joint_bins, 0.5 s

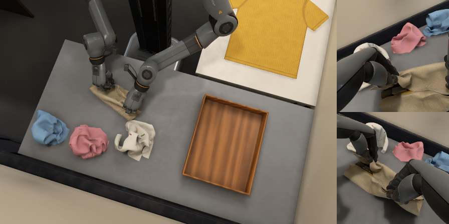R joints -16 12 -43 102 -19 -43 54, 410 -13 51, 3 32 -95, 100 1 3, 0, tips 16 36 124, 24 49 125, 6 49 124, -13 48 121. L joints 5 39 -57 95 -27 -33 96, 481 87 48, 18 -30 -94, -98 -1 -18, 0, tips 16 -40 125, 24 -54 126, 6 -52 127, -13 -47 121. Torso joints 820. Base. Camera 670 349 1165, -19 -6 -98, -30 95 0

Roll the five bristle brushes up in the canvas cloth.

164 127 87 102 103 112 191 1 128 128 128 128 128 128 128 128 128 128 128 128 114 157 145 132 129 156 135 0 128 128 128 128 128 128 128 128 128 128 128 128 128 128 128 128
